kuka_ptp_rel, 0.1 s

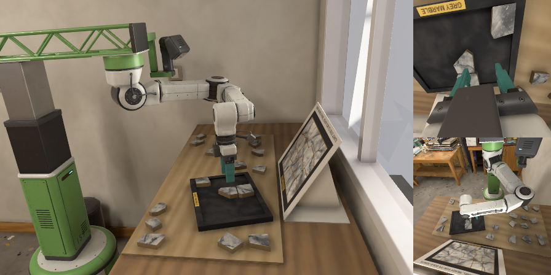R joints -38 85 95 113 -83 -88 86, 703 -126 78, 1 0 -100, -32 95 0, 59. Torso joints 435. Base. Camera 809 -1149 605, -16 92 -35, 99 14 -7

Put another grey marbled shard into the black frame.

PTP_REL {A1 -4.57, A2 -0.21, A3 0.08, A4 1.77, A5 0.33, A6 -0.19, A7 -1.95}
